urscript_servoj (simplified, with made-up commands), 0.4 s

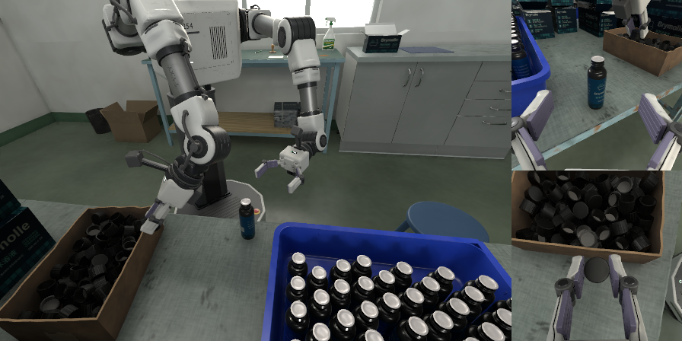R joints 108 2 73 -43 -63 -34, 583 -397 127, -29 -59 -75, -89 46 -1, 29. L joints 92 -16 71 116 -72 19, 627 -101 114, 24 -96 -14, -97 -24 0, 96. Torso joints 682. Camera 1009 -414 489, -68 47 -56, 59 81 -4
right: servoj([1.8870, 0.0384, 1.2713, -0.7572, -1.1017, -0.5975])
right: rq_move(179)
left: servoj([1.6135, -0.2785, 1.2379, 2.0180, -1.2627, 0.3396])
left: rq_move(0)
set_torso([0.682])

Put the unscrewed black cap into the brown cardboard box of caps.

right: servoj([1.9576, 0.2089, 1.6049, -1.4434, -0.9271, -0.4176])
right: rq_move(255)
